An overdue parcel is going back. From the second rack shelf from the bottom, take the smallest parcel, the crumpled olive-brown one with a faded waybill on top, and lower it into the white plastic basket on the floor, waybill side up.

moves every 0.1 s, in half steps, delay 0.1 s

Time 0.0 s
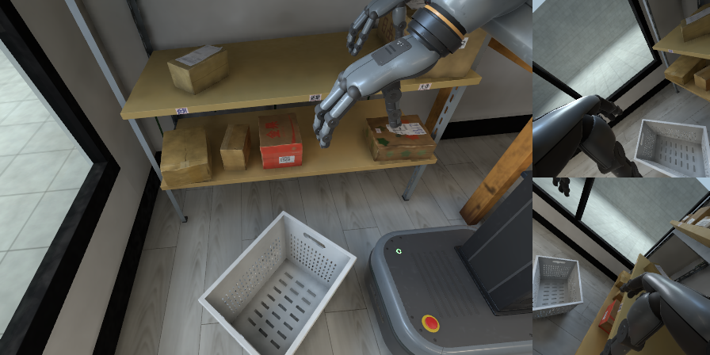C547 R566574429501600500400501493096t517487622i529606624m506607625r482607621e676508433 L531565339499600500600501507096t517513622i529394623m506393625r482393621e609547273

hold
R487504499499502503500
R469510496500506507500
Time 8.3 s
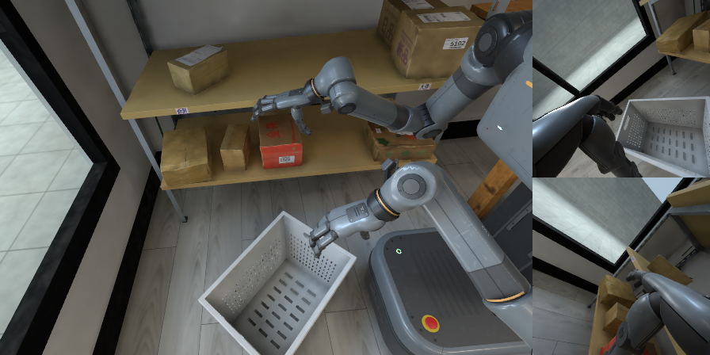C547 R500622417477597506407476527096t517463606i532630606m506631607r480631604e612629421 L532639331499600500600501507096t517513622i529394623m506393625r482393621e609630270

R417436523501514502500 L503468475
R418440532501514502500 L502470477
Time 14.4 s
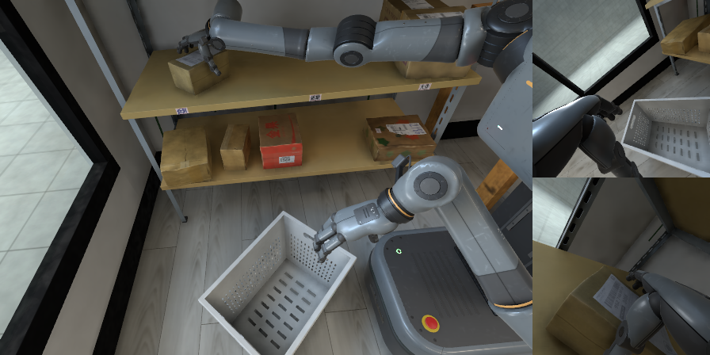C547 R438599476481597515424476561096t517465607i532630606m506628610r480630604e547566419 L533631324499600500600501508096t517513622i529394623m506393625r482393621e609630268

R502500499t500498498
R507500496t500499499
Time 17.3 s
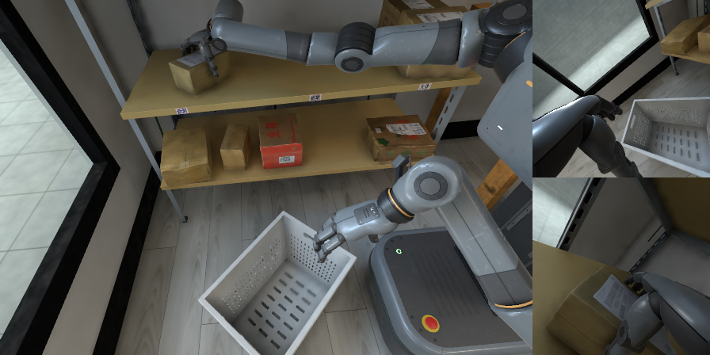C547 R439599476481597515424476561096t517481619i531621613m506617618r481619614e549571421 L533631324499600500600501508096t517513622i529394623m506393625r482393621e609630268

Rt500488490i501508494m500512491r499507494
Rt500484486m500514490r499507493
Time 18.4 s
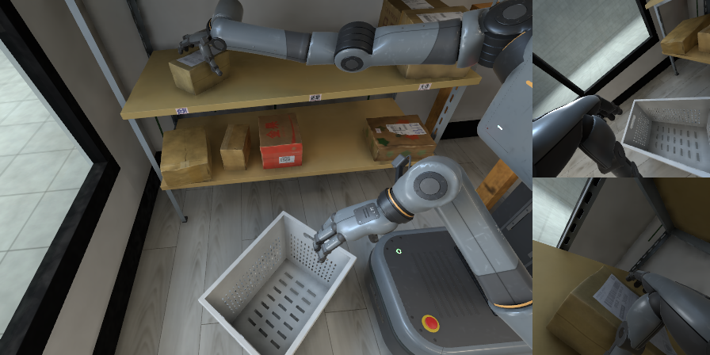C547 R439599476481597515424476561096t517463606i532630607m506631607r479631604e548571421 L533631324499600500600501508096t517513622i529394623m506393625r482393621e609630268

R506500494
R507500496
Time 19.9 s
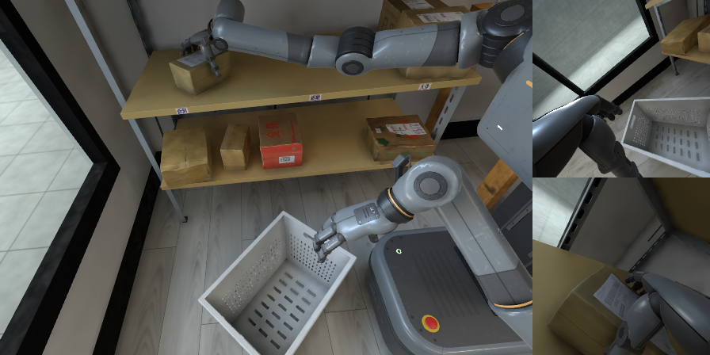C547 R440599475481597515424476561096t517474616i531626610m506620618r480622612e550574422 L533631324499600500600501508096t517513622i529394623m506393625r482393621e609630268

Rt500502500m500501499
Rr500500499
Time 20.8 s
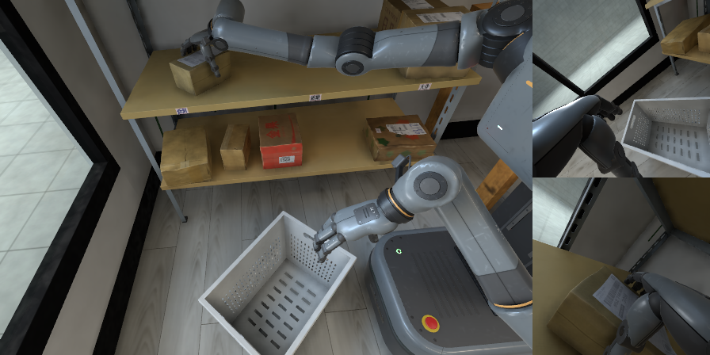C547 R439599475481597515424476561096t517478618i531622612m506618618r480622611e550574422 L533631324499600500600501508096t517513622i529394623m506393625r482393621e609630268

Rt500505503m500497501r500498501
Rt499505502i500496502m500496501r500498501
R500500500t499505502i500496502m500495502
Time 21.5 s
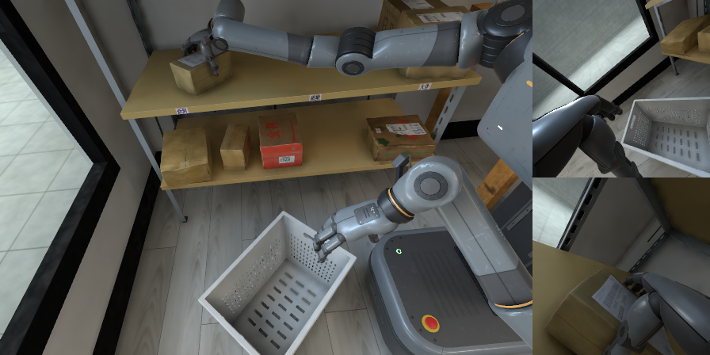C547 R439599475481597516424475561096t517487620i530617616m506613621r481620613e550574422 L533631324499600500600501508096t517513622i529394623m506393625r482393621e609630268

Rt500512503i500491504r500498501
Rt500513503i500491503r500498501
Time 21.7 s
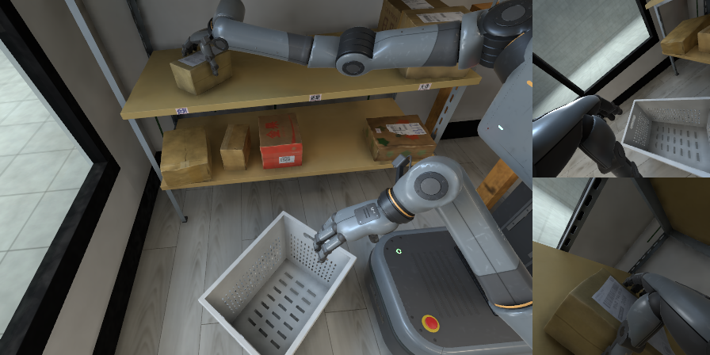C547 R439598475480597516424475561096t516487620i530616617m506612622r481619614e550574422 L533631324499600500600501508096t517513622i529394623m506393625r482393621e609630268

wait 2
R502498499
R503490498500500500500
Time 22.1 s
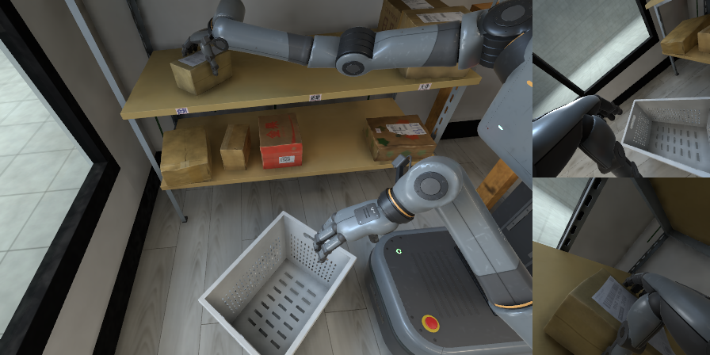C547 R439598475480597516424475561096t516487620i530616617m506612622r481617614e550574422 L533631324499600500600501508096t517513622i529394623m506393625r482393621e609630268

R505484492t501514503i500492503r500499501
R507476488501500502500i500493503
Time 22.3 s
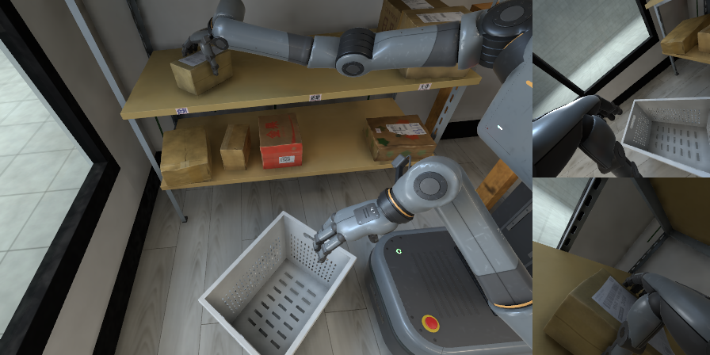C547 R440598475481597516424475561096t516487620i530615617m506612622r481617614e550575422 L533631324500600500600500508096t517513622i529394623m506393625r482393621e609630268

R506476484i501493503r500499501
R506482484i501493503r500498501
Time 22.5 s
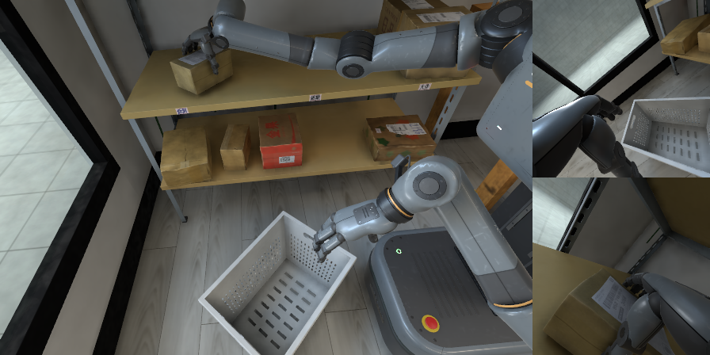C547 R440596474480597516425474561096t516487620i530615617m506612622r481617615e551577423 L533631324500600500600500508096t517513622i529394623m506393625r482393621e609630268

R503490491i501493503r500498501
Ri501493503r500498501
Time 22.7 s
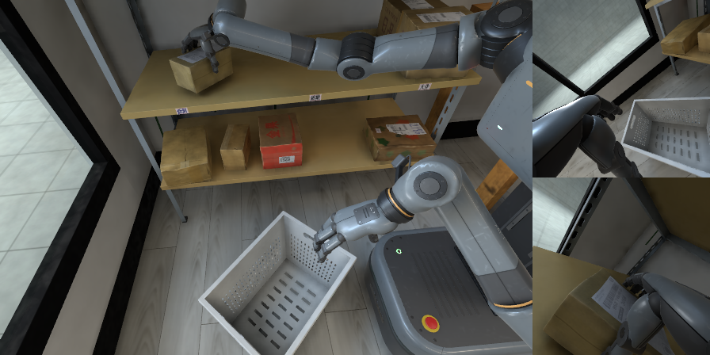C547 R441594472480597516425474560096t516487620i530616617m506612622r481616615e551578423 L533631324500600500600501508096t517513622i529394623m506393625r482393621e609630268

Ri501493503
Ri501493503r500499501
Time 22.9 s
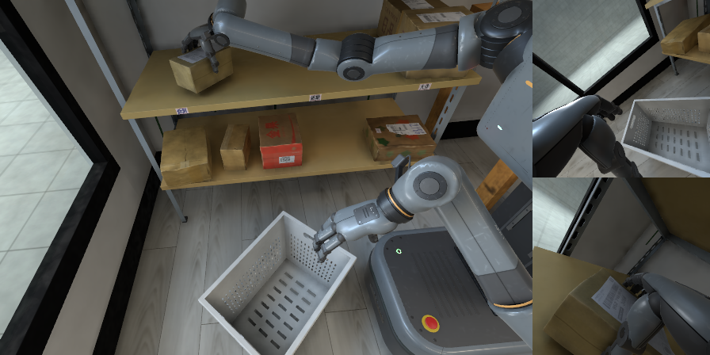C547 R441594472480597516425474561096t516487620i530616617m506612622r481615616e551578423 L533631324500600500600500508096t517513622i529394623m506393625r482393621e609630268

R502496499i501493503m499493501r500499501
Rt501515503i501492503m499492501r500498501
R504492495501498502500i501492503m499492501r500497501
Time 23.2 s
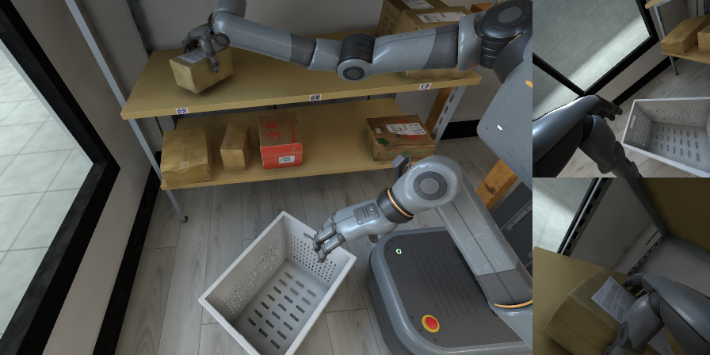C547 R441594472480597516425474560096t516487620i530616617m506611622r481614617e551578423 L533631324500600500600500508096t517513622i529394623m506393625r482393621e609630268

R507484486502494503500t501516504i501493503m499492501
R507482467503490505500i501493503m499493501
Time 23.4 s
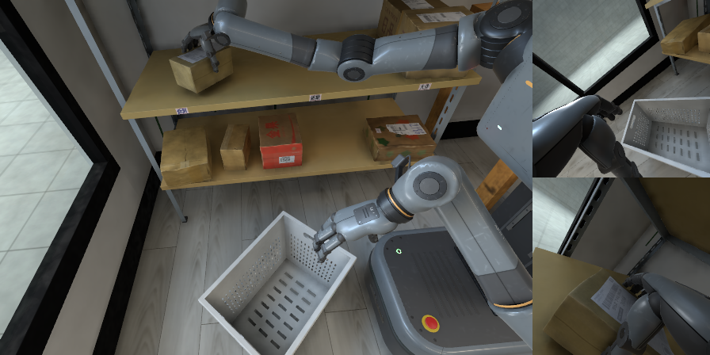C547 R441593471479596516424473559096t517487620i530615617m506611622r481613617e552579423 L533631324500600500600500508096t517513622i529394623m506393625r482393621e609630268

R503482443502488503500t500516504i501493503m499493501
R499486422501486502500i501493502m499493501
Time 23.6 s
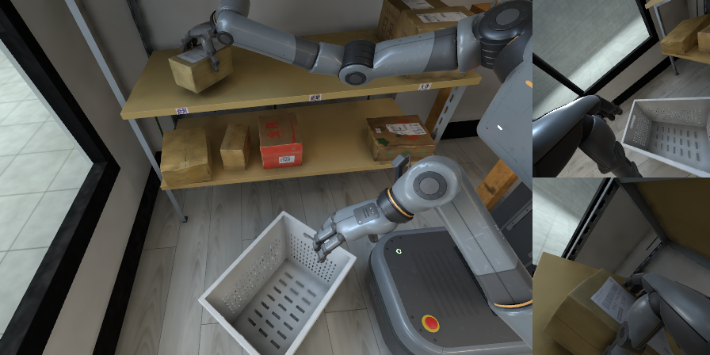C547 R442592467477596517422471556096t517487621i530615617m506611622r481613617e553582424 L533631324500600500600500508096t517513622i529394623m506393625r482393621e609630268

R499488410500488500500i501494502m499493501
R504490407499486498500i502494502m499493501r500498501
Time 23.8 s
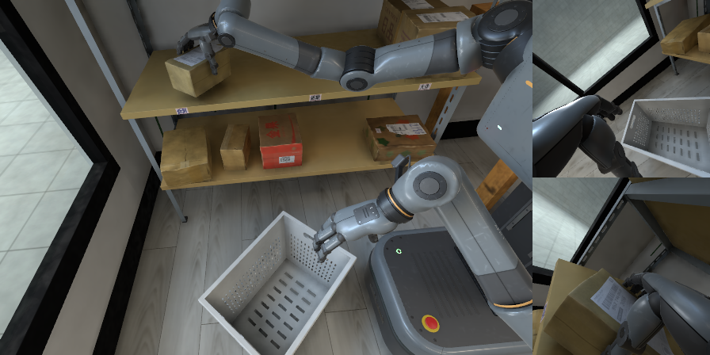C547 R441590458475596516420471552096t517487621i530615617m506611622r481613617e554585423 L533631324500600500600500508096t517513622i529394623m506393625r482393621e609630268

R510490405499484498500i502494503m499493501
R519494404499482498500i502494503m499493501r500497501
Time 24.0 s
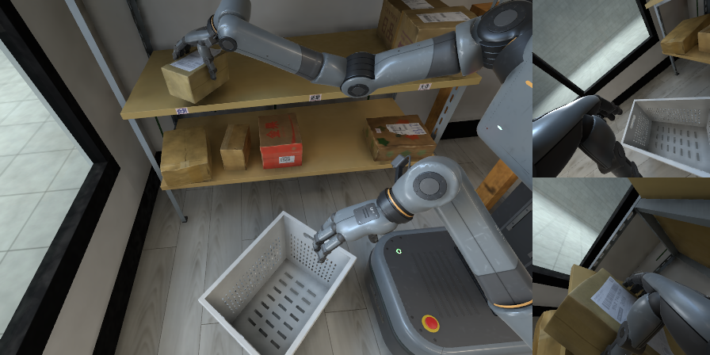C547 R442589448475596514417471548096t517487621i530615617m506611622r481613617e554588420 L533631324500600500600500508096t517513622i529394623m506393625r482393621e609630268

R525496403500480500500i502494502m499493501r500496502
R531498401500478500500i502494502m499493501r500496502
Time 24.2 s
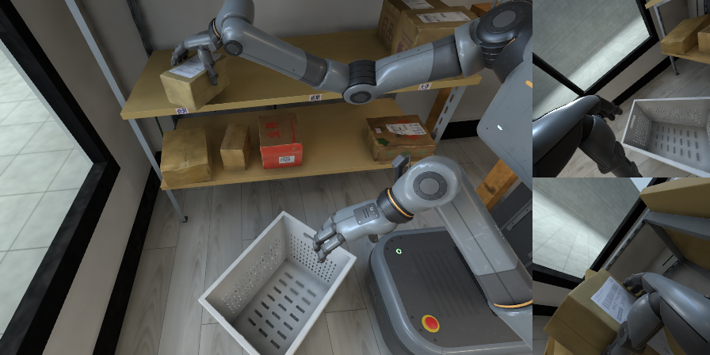C547 R444589437474596512414472542096t517487621i530616617m506611622r481613617e555592418 L533631324500600500600500508096t517513622i529394623m506393625r482393621e609630268

R536498401500478500500t500516503i502494502m499493501r500496502
R538498401499476498500i502495502m499493501r500495502
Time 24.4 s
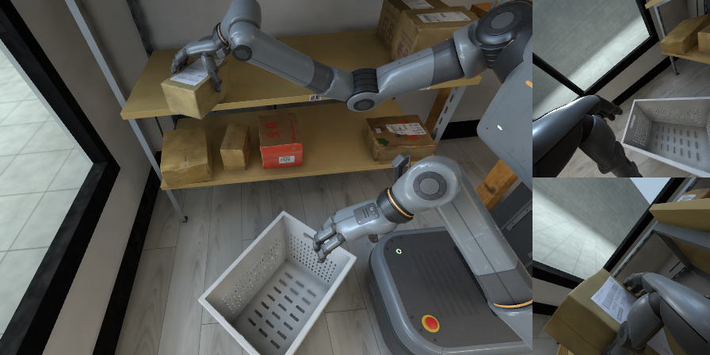C547 R447589426473596510411471535096t517487621i530615617m506611622r481613618e557597416 L533631324500600500600500508096t517513622i529394623m506393625r482393621e609630268

R538500401499476498500i502495502m499493501r500495502
R538504401500474500500i502495502m499493501r500495502e519530485
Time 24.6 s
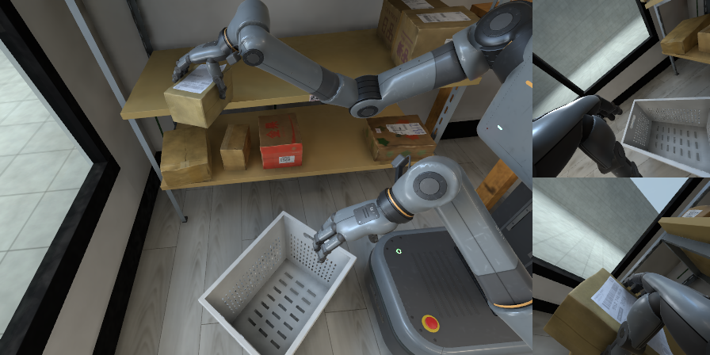C547 R451589416473596508408472527096t517488621i530615617m506611622r481613618e559601414 L533631324500600500600500508096t517513622i529394623m506393625r482393621e609630268

R538512401500472500500i502495502m499493501r500495502e520530487
R539522403501470497500i502495502m499493501r500494502
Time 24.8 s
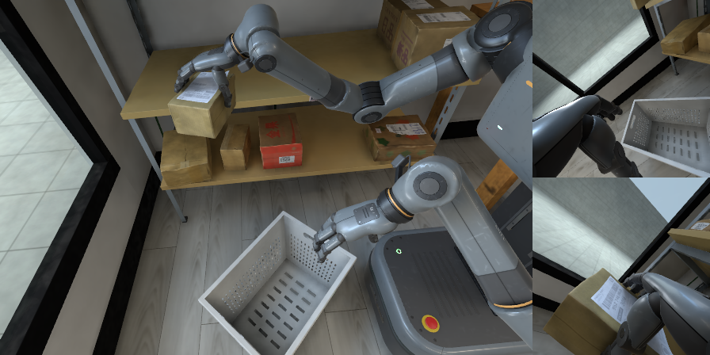C547 R455590405471596505406471518096t517488621i530615617m506611622r481612618e561604412 L533631324500600500600500508096t517513622i529394623m506393625r482393621e609630268

R537534407499470496500i503495502m499494501r500494502
R535546411499470496500i503495502m499494501r500494502
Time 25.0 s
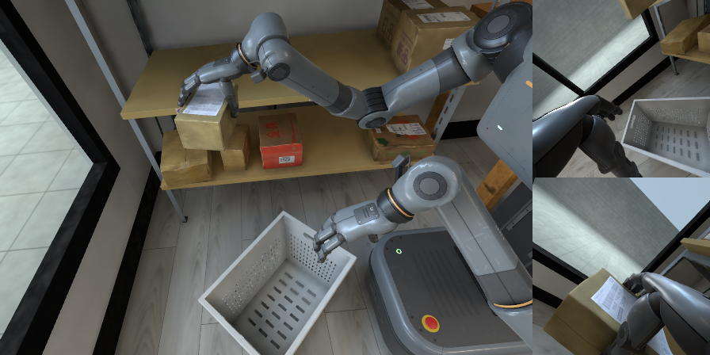C547 R460593395472596503404472507096t517487621i530615617m506611622r481612618e564607410 L533631324500600500600500508096t517513622i529394623m506393625r482393621e609630268

R531554415501468497500i503496502m499494501r500494502
R530564421501466497500i503496502m499494501r500494502
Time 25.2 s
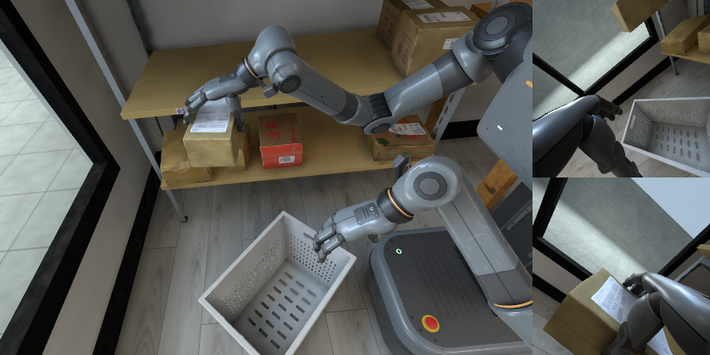C547 R463599385473596499404473496096t517487621i530615617m506611622r481612618e566611408 L533631324500600500600500508096t517513622i529394623m506393625r482393621e609630268

R528572429499466496500t499516503i503495502m499494501r500494502
R525580436499468496500i503495502m499494501r500494502
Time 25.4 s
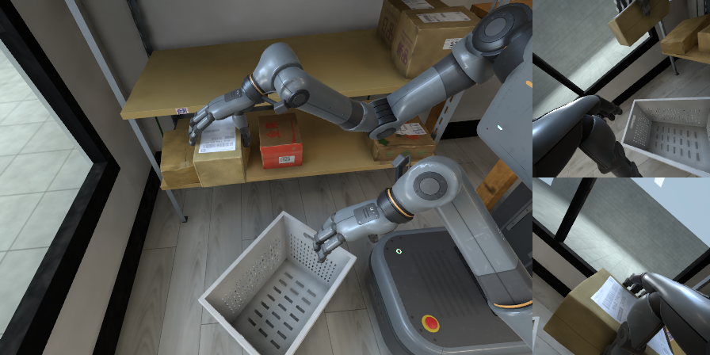C547 R466606377475597496405474484096t517488621i530616617m506611622r481612618e570615407 L533631324500600500600500508096t517513622i529394623m506393625r482393621e609630268

R521584444499468496500i503495502m499494501r500493503
R518590448501468494500i503495502m499494501r499493503
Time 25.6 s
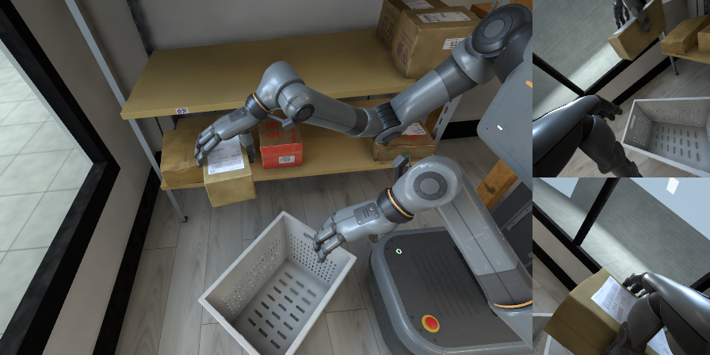C547 R469615370477597494407476472096t517487621i530616617m506611622r481612618e574618407 L533631324500600500600501508096t517513622i529394623m506393625r482393621e609630268

R518592450501468494500i503495502m499494501r499493503
R517592453501468494500t499517503i503496502m499494501r500492503
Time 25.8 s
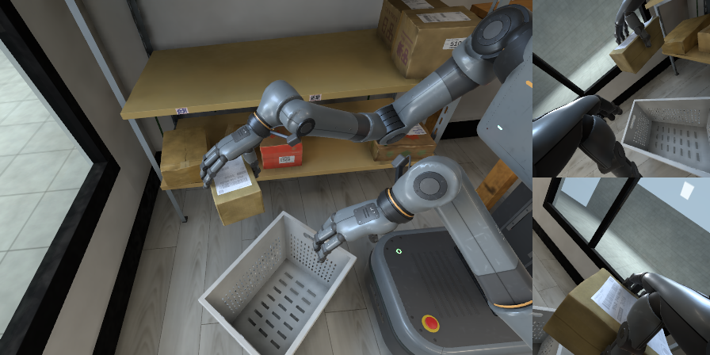C547 R471625364480598492411478461096t517487621i530615617m506611622r482612619e577620407 L533631324500600500600501508096t517513622i529394623m506393625r482393621e609630268

R517592453502468496500i503496502m499494501r500491503
R516592454502470496500i503495502m499494501r500491503
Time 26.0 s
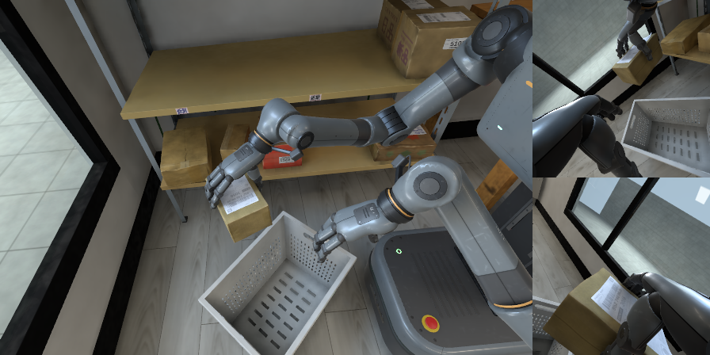C547 R473635359483598490416480450096t517488621i530616617m506611622r482612619e579621407 L533631324499600500600501508096t517513622i529394623m506393625r482393621e609630268

R516592454502470496500i503495502m499494501r500491503
R517592453502468496500i503495502m499494501r500492503
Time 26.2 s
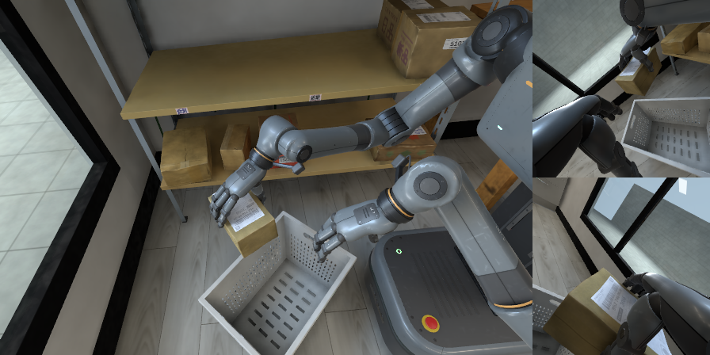C547 R475646354486598489421482441096t517487621i530615617m506611622r482612619e580622407 L533631324499600500600501508096t517513622i529394623m506393625r482393621e609630268

R517592453505468497500i503496502m499495501r500492503
R517590453505470497500i503496502m499495501r500492503
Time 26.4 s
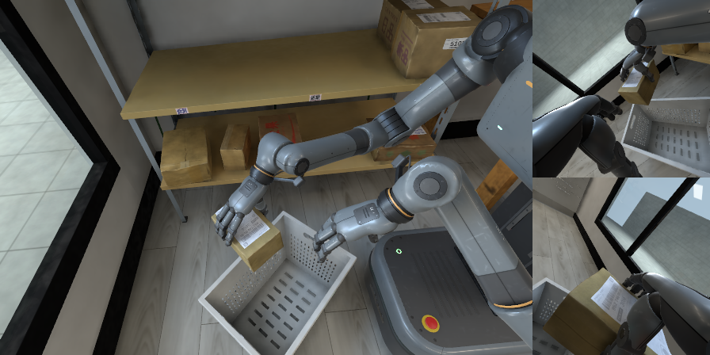C547 R477656349488599489429484431096t517488621i530615617m506611622r482612619e579621406 L533631324499600500600501508096t517513622i529394623m506393625r482393621e609630268

R516590454503470498500t498517503i503495502m499495501r500491503
R516592454503470498500i503495502m499494501r500490503
